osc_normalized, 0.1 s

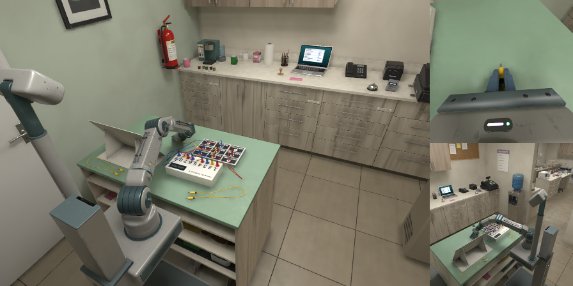R 737 332 15, 17 75 -64, 97 -22 0, 11. Base. Camera -372 -651 996, 70 42 -58, 47 -88 -6

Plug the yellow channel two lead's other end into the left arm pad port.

[-0.003, -0.041, 0.112, 0.000, 0.000, 0.000, 1.00, 0.000, 0.000, 0.000]
